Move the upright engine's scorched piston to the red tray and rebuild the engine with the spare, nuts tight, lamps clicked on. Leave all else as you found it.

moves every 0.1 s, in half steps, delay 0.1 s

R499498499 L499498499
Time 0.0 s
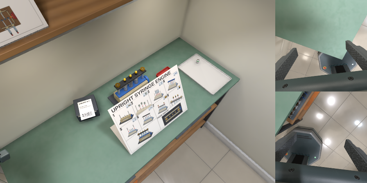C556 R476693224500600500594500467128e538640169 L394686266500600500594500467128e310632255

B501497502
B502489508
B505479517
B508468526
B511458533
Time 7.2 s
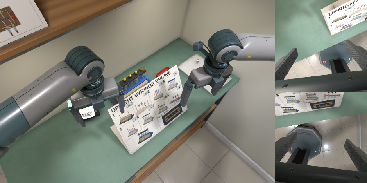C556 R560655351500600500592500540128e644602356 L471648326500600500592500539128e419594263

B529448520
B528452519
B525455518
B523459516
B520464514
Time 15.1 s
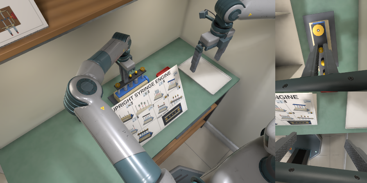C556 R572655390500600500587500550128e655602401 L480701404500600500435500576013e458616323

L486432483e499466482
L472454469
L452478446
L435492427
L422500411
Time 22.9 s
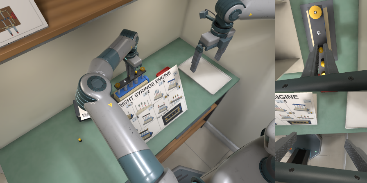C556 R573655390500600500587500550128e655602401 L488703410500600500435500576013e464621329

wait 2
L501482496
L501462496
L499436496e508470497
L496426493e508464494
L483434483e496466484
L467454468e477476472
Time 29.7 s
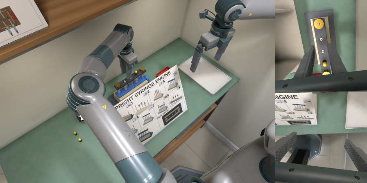C556 R573655390500600500587500550128e655602401 L485694407500600499435501576033e460615324

L561504552
L537502531
L516500513
hold
hold
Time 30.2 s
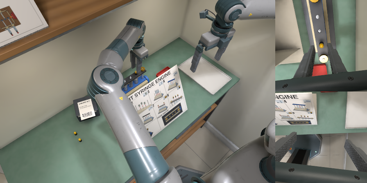C556 R573655390500600500587500550128e655602401 L495695417500600500435500576033e473618334

L500498497
hold
hold
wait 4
L500514497
L500532497
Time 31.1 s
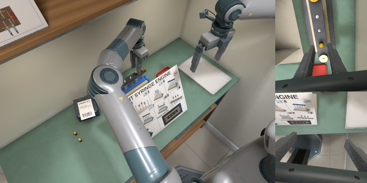C556 R573655390500600500587500550128e655602401 L496695417500600500435500576033e473618334

L500546497
L500546497
L499532496
hold
L500502497
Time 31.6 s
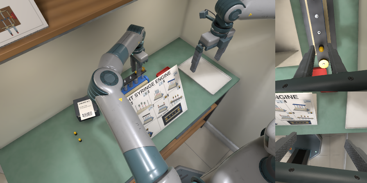C556 R573655390500600500587500550128e655602401 L495703417500600500435500576033e472623335

L500498497500500500468
hold
hold
hold
hold
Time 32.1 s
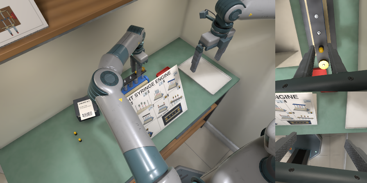C556 R573655390500600500587500550128e655602401 L495703417500600500435500576033e472623335

hold
hold
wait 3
L500482497
L499466496
L496444493
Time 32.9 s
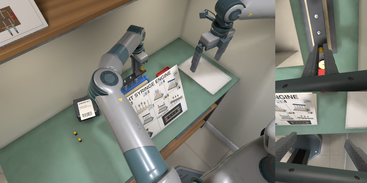C556 R573655390500600500587500550128e655602401 L495702417500600500435500576013e472623335

L490440487
L474450477
L456470465
L430486448e445486456
L411496434e428490439
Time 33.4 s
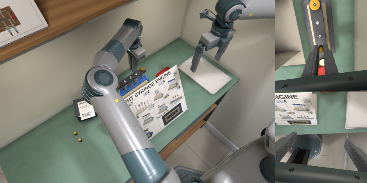C556 R573655390500600500587500550128e655602401 L489692412500600500435500576013e466616329

L401500424e421492430
L398500421e422500428
L396500420e426500424
L395502421e432504424
L395506421e436506422
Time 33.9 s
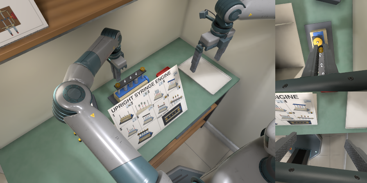C556 R572655390500600500587500550128e655602401 L469693397500600500435500576013e452614316

L396512423
L398522424500500500500
L401532424
L401542424
L404546427
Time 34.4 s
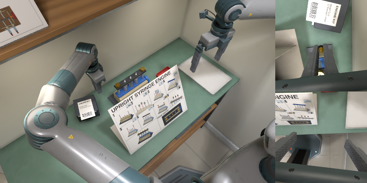C556 R572655390500600500587500550128e655602401 L444698379500600500435500576013e436618294

L404548427e463530438
L405550428
L405548428
L405548428
L408546431
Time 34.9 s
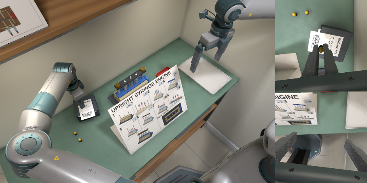C556 R572655390500600500587500550128e655602401 L423710364500600500435500576013e428625280

L412548432
L426554444
L443564455e490532482
L465580473
L483594486
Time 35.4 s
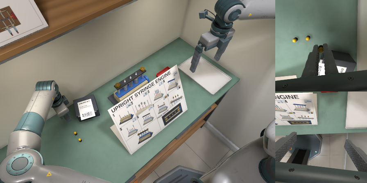C556 R572655390500600500587500550128e655602401 L408721353501600500435500576013e424632272

L494602494
L500596497
L501574499
L503546500
L503522500
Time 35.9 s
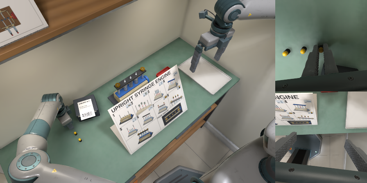C556 R572655390500600500587500550128e655602401 L406742352500600500435500576013e424642274

hold
hold
hold
hold
L503502497500500500520
hold
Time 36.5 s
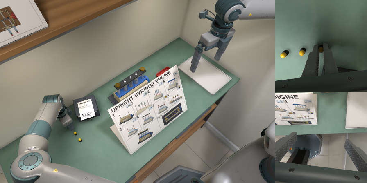C556 R572655390500600500587500550128e655602401 L406743352500600500435500576018e424643275

hold
hold
L503488500
L503472500
L503446500
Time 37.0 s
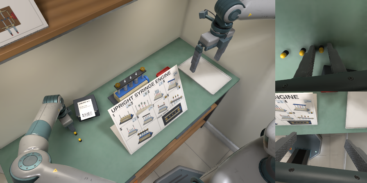C556 R572655390500600500587500550128e655602401 L406742352500600500435500576033e424642274

L501414499e500458492
L504394501500504500500e501450493
L510390504500508500500e503450497
L526402514500514500512e506458508
L544416530500518500500e510464521
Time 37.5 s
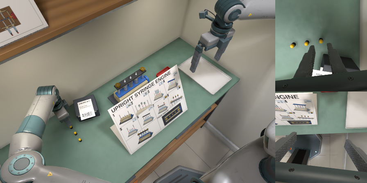C556 R572655390500600500587500550128e655602401 L408722353500600501438499578044e424632271

L565432545499526499500e516468541
L582442556499532499500e520472554
L594448565499538501500e526470565
L596450567500542500500
L598448569500544500500
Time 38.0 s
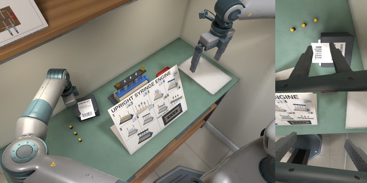C556 R572655390500600500587500550128e655602401 L422710364500600500456500590045e427626278

L598450569500544500500
L599450567500544500500
L598450569500542500500
L599454570500542500500e548478579
L601462572500544500500e553484583
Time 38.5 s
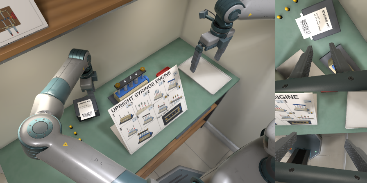C556 R572655390500600500587500550128e655602401 L443699379500600500488500599045e434621293

L601472572500544500500e557490585
L605484573501544499500e560500587
L605494573501544499500
L605502573500544500500
L605504573500542500500
